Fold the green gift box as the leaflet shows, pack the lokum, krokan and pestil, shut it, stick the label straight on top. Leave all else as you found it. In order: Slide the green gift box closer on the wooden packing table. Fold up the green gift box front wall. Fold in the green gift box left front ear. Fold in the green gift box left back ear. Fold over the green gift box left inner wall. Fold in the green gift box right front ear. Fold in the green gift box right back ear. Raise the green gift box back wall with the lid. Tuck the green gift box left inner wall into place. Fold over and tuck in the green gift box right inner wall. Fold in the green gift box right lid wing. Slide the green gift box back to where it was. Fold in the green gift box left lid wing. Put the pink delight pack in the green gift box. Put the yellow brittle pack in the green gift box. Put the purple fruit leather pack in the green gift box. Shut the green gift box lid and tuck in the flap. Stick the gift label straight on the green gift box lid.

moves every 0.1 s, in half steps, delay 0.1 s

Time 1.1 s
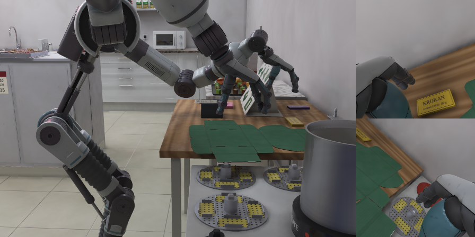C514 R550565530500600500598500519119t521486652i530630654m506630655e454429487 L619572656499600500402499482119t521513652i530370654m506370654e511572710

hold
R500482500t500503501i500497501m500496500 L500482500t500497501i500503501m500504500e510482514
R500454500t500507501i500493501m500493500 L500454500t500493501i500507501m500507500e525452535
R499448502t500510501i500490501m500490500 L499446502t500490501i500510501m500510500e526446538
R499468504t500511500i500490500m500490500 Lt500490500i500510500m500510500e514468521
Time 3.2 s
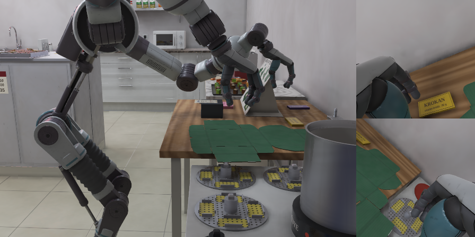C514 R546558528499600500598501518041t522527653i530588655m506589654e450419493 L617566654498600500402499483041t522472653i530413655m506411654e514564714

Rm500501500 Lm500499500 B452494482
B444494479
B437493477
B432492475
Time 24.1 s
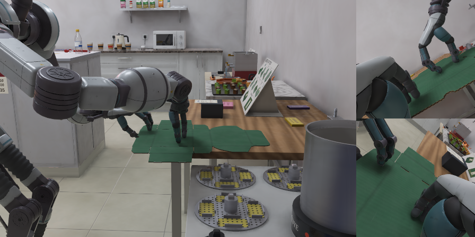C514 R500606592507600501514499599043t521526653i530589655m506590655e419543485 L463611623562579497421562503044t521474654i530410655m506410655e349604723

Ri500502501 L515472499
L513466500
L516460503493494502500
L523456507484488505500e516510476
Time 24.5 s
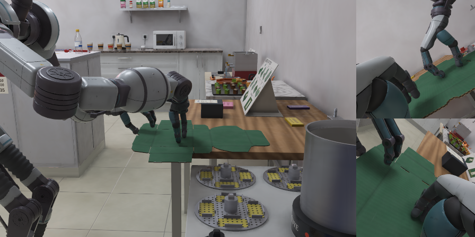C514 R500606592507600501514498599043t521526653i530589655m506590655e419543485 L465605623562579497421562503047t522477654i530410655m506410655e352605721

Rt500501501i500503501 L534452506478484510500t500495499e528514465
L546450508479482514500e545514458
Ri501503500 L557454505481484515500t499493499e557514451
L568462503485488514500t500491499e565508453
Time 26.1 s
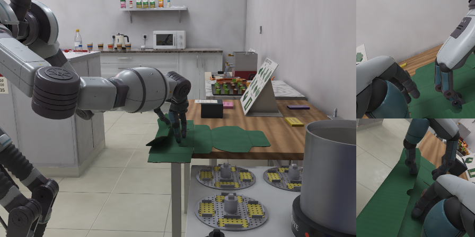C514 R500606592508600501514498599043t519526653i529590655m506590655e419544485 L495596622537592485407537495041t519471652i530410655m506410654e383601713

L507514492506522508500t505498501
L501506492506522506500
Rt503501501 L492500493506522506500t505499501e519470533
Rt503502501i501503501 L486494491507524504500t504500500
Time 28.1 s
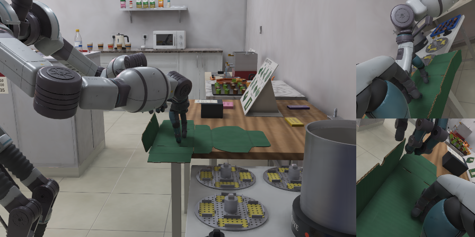C514 R501606592507600500513499599044t520525653i530590654m506590655e419543486 L473586625515597479444526579043t521473653i530410655m506410655e390565751

L475510547489538496500
Rt505502500 L480512548483536495500
L488516551477532495500
L491520548475530494500
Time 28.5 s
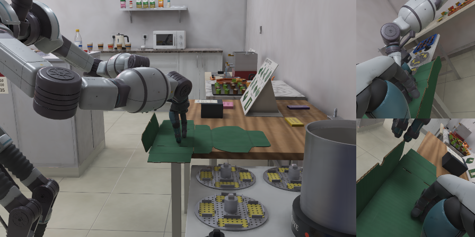C514 R501606592507600501513498599044t521525653i530590655m506590655e419544485 L467586633513594467468535588044t522474653i530410655m506410655e381556761

L496522545474528496500
L500526540472528495500
Rt505503501 L509532530470524497500
L517538518470520497500
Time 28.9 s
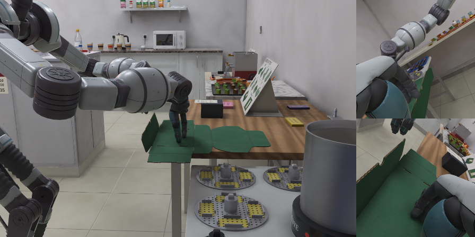C514 R501606592507600501513498599044t521525653i530590655m506590655e419544485 L465589641509585448487553584044t522474653i530410655m506410655e373563760

Rt506503501 L520536509473516498500
L516530503482510498500
Rt506503500 L511518499489506501500
hold
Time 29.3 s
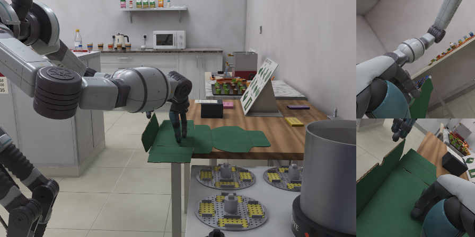C514 R501606592507600501513499599044t521526653i530590655m506590655e419543486 L467593642505575434496567574044t522474653i530410655m506410654e372573753

L506506500
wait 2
Rt506504500
hold
L506506500
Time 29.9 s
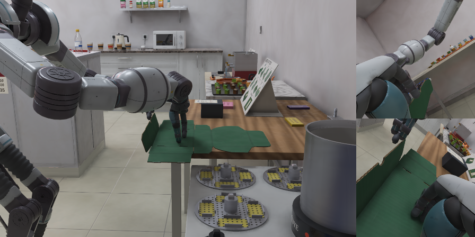C514 R501606592507600501513498599044t521526653i530590655m506590655e419543485 L467594642504574433496567574044t522474653i530410655m506410655e372573753

L506508500
hold
L506506500
Rt507504501 L506504500
hold
R499544497 L514502502502502501500
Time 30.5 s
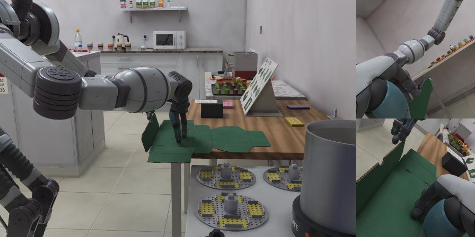C514 R501606592507600501513498599043t521526653i530590655m506590655e419543486 L467594642504574433496567574044t522474653i530410655m506410654e372574753

R499540497 L529502509502508501500
R499538497i500502500 L544500512500510500500
Rt507503500 L554502509499510502500e552502475
Ri499501500 L557502499499510502500
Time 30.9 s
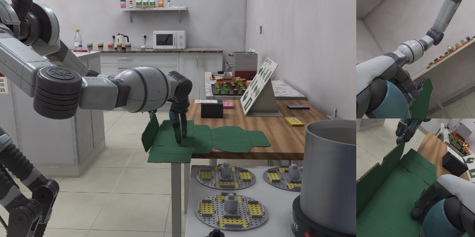C514 R501606592507600500513499599043t521527654i530591655m506590655e419543486 L471594644502574433499567574044t522474653i530410655m506410654e377574751

L559502492502510501500
Ri499500500 L557506478502508501500t499499501
L556506469502508501500
L549508459501506504500t498499500
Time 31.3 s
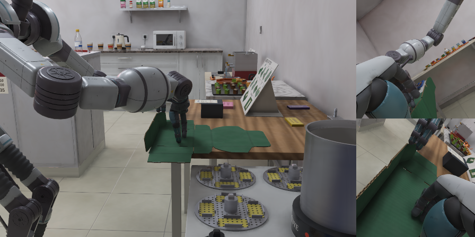C514 R501606592507600500513499599043t521527654i530591654m506590655e419543486 L483594642496574433504567574044t523474653i530410655m506410655e392576741

Rt507502499 L543510451501504509500
L532510445502500513500e544504461
Ri500499501 L522508444501500515500t498500500e536502467
Rt505502500i500501501 L509506444501498515500t498500500e526504472
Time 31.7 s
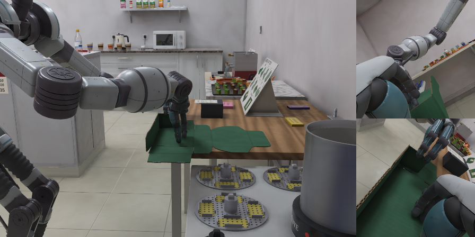C514 R501606592507600500513499599044t521526653i530590654m506590655e419543486 L489595634490574434503567574044t522474653i530410655m506410655e399577734

Rt502504500i500499500m500499500 L498508447501500515500e515508478
Rt501508499i500497499m500497499 L488510452501500515500e507508483
Rt501510499i500495499 L483512461500500513500e499510489
Rt501510499 L479512468499498510500e491510495
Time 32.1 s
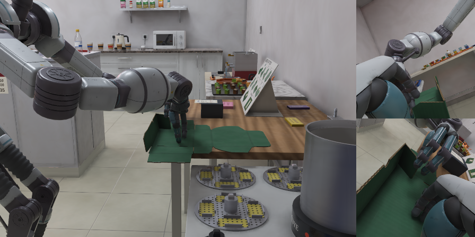C514 R501606592507600501513498599043t521526652i530591654m506588654e419543485 L488596622482574435495565575044t520474653i530410655m506410655e404578729

Rm500499500 L476514476t501499500
L482510484
hold
L509502505500500500500t502499500
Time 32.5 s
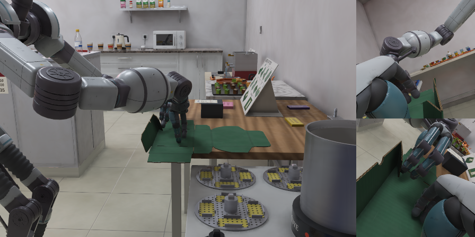C514 R501606592507600501514498599042t520526652i529591654m506587654e419543485 L483597618480573434492565575044t520474653i530410655m506410655e401580729

Rt502508500i500496500 L527498519501500498500
L538494533500500494500t502500500
Rt501507500m500501500 L538494546500500487500
Rt501505500i500497500 L526496557499500483500
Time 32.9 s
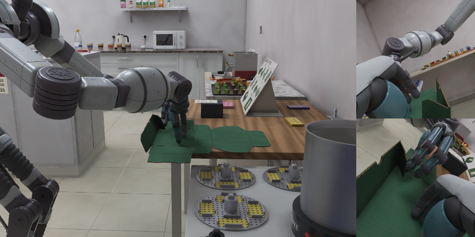C514 R501606592507600501514499599042t520526653i529591654m506587654e419543485 L488596622482573434494566575043t521473653i530410655m506410655e403578729

Rt501504500 L512498562499500483500e482488530
Rt501503500i500498500m500501500 L516502562504498489500t500501500e488482532
L545502558512492502500e512470523
Ri500499500 L575504555519486512500e537460510
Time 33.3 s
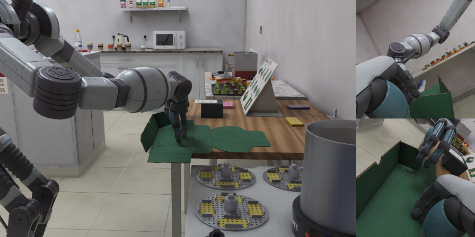C514 R500606592507600500514499599043t520526653i529590654m506588654e419543485 L491595634491576435500565576044t522474653i530410655m506410655e401575735

L592504554524482518500e550454501
L599510546522484515500e559458487
Rt501505500i500498500 L603514533515488511500e568466465
Ri501497500 L608518517509494505500e574474444
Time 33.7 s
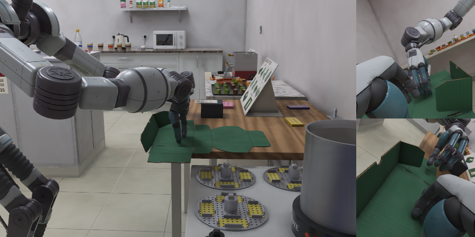C514 R500606592507600500514499599043t520526653i529590654m506588654e419543485 L508595645489583445485553583044t522474653i530410655m506410654e413567732

L608522509506496502500e579474429
L592526502e570478430
L561528498e545486449
L530528499
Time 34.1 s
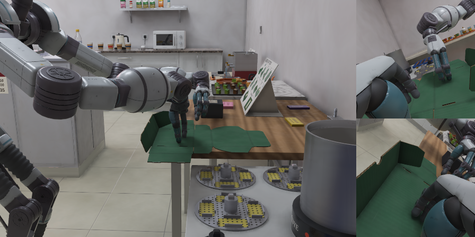C514 R501606592507600500514499599043t521526653i530590654m506588654e419543485 L527599647488584447482551584044t522474653i530410655m506410654e426563718

Ri500498500 L513520500
hold
hold
R499536497t501504499
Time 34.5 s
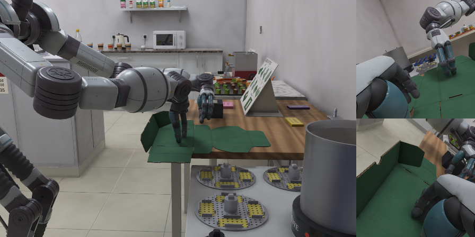C514 R501606592507600500514499599043t520526653i530590654m506588654e419543485 L529601647489584447483551584044t522474653i530410655m506410655e427563717

hold
Rt501504500
Rt501506500i500497500
Rt502510499i500495500m500498500 L503504499
hold
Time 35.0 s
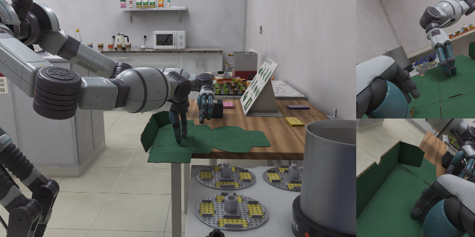C514 R501606592507600501514498599043t520526653i530590654m506588654e419543485 L529601647489584447483551585044t522474653i530410655m506410655e427563717

Rt502509499m500499500 L503506499
Rt501507499i500497499m500501500
Rt501505500i500497500
Rt501504500i500498500m500502500
Rm500501500 L504510501
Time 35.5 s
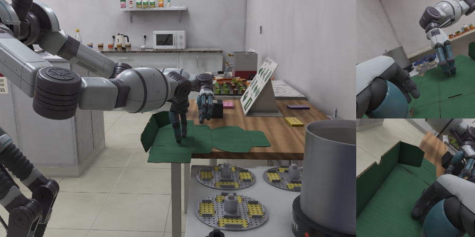C514 R501606592507600501514498599042t520526653i529590654m506588654e419543485 L529601647489584447483551585044t522474653i530410655m506410655e427563717

L502518501499502502500
Rt501505500i500498500 L501522498
Rt501506500 L501520496499500502500
L502516492
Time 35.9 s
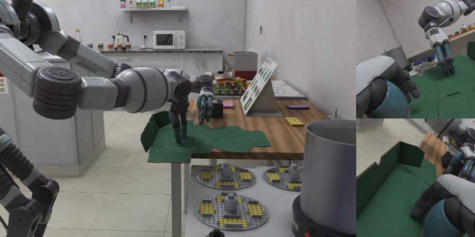C514 R500606592507600501514498599043t520526653i529590654m506589654e419543485 L529603647488584447483551584043t522473653i530410655m506410654e427564717

L504514489t499502500
L503512484
L504512482t499503501
Rt502505500 L503514484
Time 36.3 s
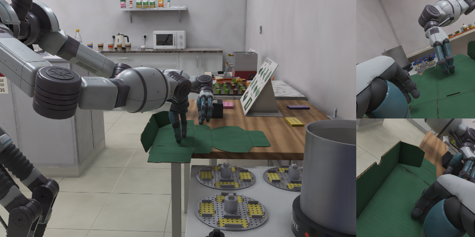C514 R500606592507600500514499599043t520526653i529590654m506589654e419543485 L528603646488584448483550585044t521475653i530410655m506410655e427564716

hold
Lt500498500
Rt502504499i501499500
Lt500497500
Rt502504500 L503516490t500496500
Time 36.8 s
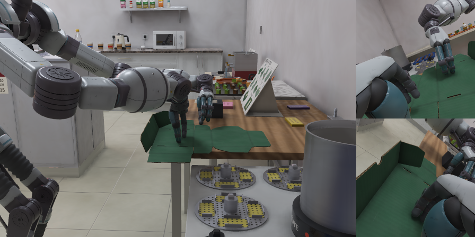C514 R500606592507600500514499599043t520525653i529590654m506589654e419543485 L528603646488585448483549585046t521477653i530410655m506410654e427564716

Rt502507500i500497500m500499500 L502510492
Rt502510499i500495500m500498500 L502506492
Rt502511499 L502500492t500495500
Rt502509499 L504494493t501494500
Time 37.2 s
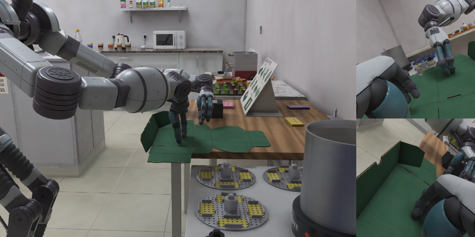C514 R500606592507600501514498599042t520526653i529590654m506587654e419543485 L528602645488585448483550585048t521478654i530410655m506410655e427564716

Rt502508499i500496499 L504488493t501492499
Rt501506500i500497500m500501500 L504482493t502490499
Rt501504500i500498500m500502500 L504476489500500500500t502489499
L502470480503500499500e503486511
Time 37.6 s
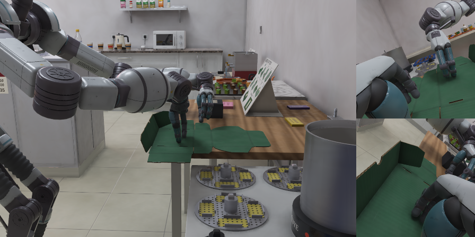C514 R500606592507600501514499599042t520526653i529590654m506587654e419543485 L528599645488584448483550585048t520478654i530410655m506410655e427563717

Rt501503500i501500500 L503466471506500500500t502489498
L501466463508500501500t502488498
L500470454511500499500t502488498
Rt501505500i500498500 L500474460t502489498
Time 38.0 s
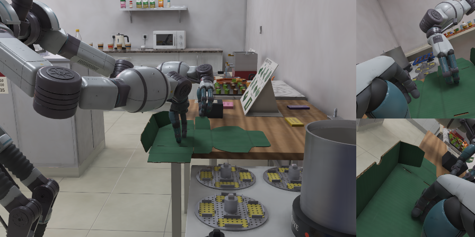C514 R501606592507600500514499599043t520526653i530590654m506589654e419543485 L528591641488588453483545588045t521475653i530410655m506410655e428559719

Rt501507499m500499500 L504480489500500500500t501490499
Ri500497500 L507502525489498503500
L509536557482498503500t499503501
L508572561480500502500t499508501
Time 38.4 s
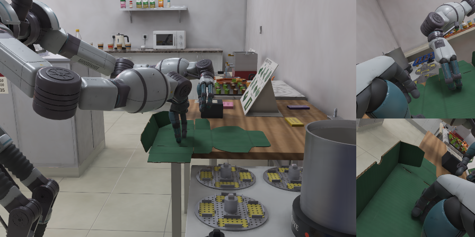C514 R500606592507600501514498599042t520527652i529591654m506588654e419543485 L528589642488586451483547586035t523466652i530410655m506410655e428559720

L507582544480500502500t499508501e491530482
L505566510482500503500e497524476
L502542475
L501512456t500501500
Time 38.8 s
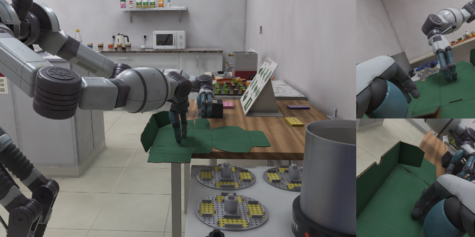C514 R501606592507600501514498599042t520526652i529590654m506588654e419543485 L528601646488580441482557580043t521473653i530410655m506410654e426565716

L501486458
L500472466
L500464466
L502466461
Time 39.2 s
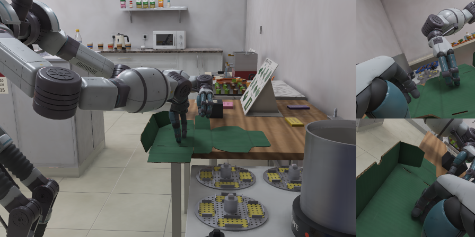C514 R500606592507600501514498599042t520526652i529590654m506588654e419543485 L527596638488580441482556581044t521474653i530410655m506410654e427565715

L502470453
L500480448
L499490443e506502489
L499502443e507504485
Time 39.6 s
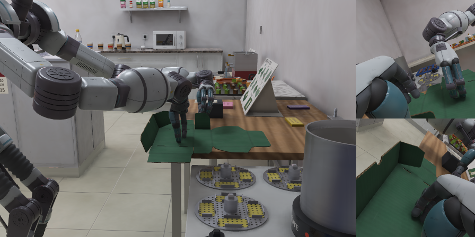C514 R500606592507600501514498599042t520526652i529590654m506588654e419543485 L527591628487580442482556581045t521475653i530410655m506410655e428565713

L499514443502500501500t500498500e506506481
L499526443509500499500
L499538443520500498500
L501544452526500498500
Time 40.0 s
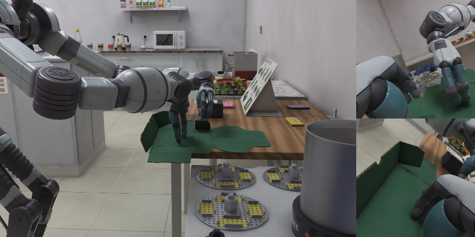C514 R500606592507600501514498599042t520526652i529590654m506588654e419543485 L526593618488583445483553583044t521474653i530410655m506410654e429566710

L501546463526500498500
L501536477520500498500
L504520489
hold
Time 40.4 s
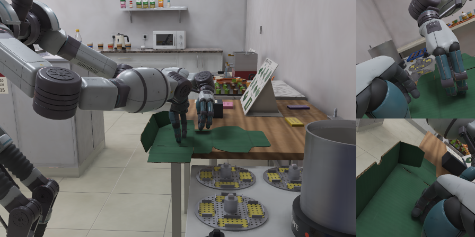C514 R500606592507600501514498599042t520526652i529590654m506588654e419543485 L526601612489591459483539591043t521473653i530410655m506410655e432564707

hold
hold
L504492508496500501500
L505476518489500503500
L508462536482500503500t500501500
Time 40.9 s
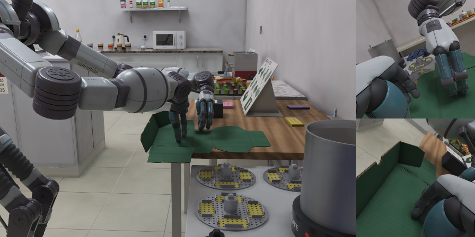C514 R500606592507600501514498599042t520526652i529590654m506588654e419543485 L526599613489590457483541590043t521473653i530410655m506410654e431564708

L510458549476500503500e486502525
L512464569472500504500e483504528
L511474583472500504500
L506486594477502499500
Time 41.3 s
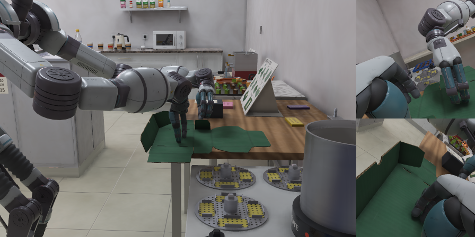C514 R500606592507600501514498599042t520526652i529590654m506588654e419544485 L526591621488583445483553583044t521474653i530410655m506410654e429564712

L500494601483502493500
L484502604487502488500
L469508605489500488500e444514564
L446514596491496489500e422518580
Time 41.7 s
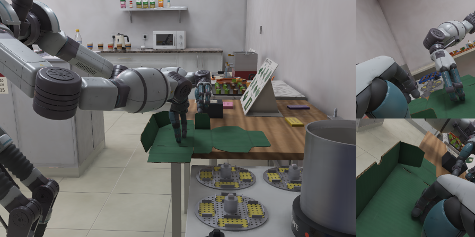C514 R500606592507600501514498599042t520526652i529590654m506588654e419544485 L524588643493575434487565575044t521474653i530410655m506410655e420568722

L430518587495492490500
L418524579494490492500
L418524579494492492500
L419524577494492492500e391510572
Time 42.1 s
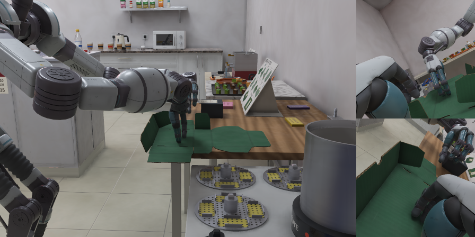C514 R500606592507600501514498599042t520526652i529590654m506588654e419544485 L510591660502572431488569571044t521474653i530410655m506410655e399572739

L420524575496492492500e392500571
L416534566495492494500e395500561
L419542552495494494500e404504545
L438542531
